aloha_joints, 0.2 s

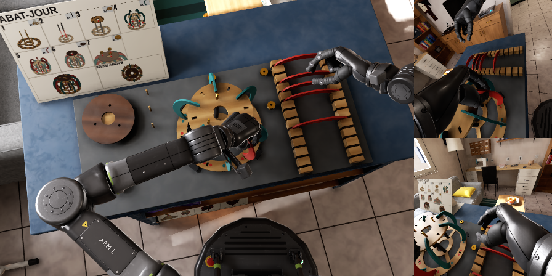R joints 84 46 -88 91 102 -29 34, 562 -78 239, -10 69 -71, 97 24 10, 17, tips 15 31 124, 23 63 126, 7 62 125, -10 40 66, -22 39 60. L joints 80 55 -87 123 69 -47 33, 400 87 174, -7 -19 -98, -73 68 -8, 0, tips 15 -38 124, 24 -52 125, 7 -53 125, -10 -43 56, -22 -42 51. Torso joints 324. Base. Camera 138 190 1165, 27 1 -96, 0 -100 -1
[1.393, 0.961, -1.518, 2.155, 1.209, -0.814, 0.581, 0.00, 0.015, -0.038, 0.124, 0.024, -0.052, 0.125, 0.007, -0.053, 0.125, -0.010, -0.043, 0.056, -0.022, -0.042, 0.051, 1.471, 0.810, -1.541, 1.591, 1.786, -0.505, 0.590, 0.17, 0.015, 0.031, 0.124, 0.023, 0.063, 0.126, 0.007, 0.062, 0.125, -0.010, 0.040, 0.066, -0.022, 0.039, 0.060, 0.324, 0.000, 0.000, 0.000]

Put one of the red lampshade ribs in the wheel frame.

[1.388, 0.963, -1.515, 2.164, 1.181, -0.822, 0.620, 0.00, 0.018, -0.053, 0.118, 0.022, -0.043, 0.121, 0.006, -0.047, 0.122, -0.010, -0.044, 0.056, -0.022, -0.042, 0.051, 1.471, 0.810, -1.541, 1.591, 1.786, -0.505, 0.590, 0.18, 0.015, 0.030, 0.124, 0.023, 0.063, 0.125, 0.007, 0.063, 0.125, -0.010, 0.040, 0.066, -0.021, 0.039, 0.060, 0.324, 0.000, 0.000, 0.000]
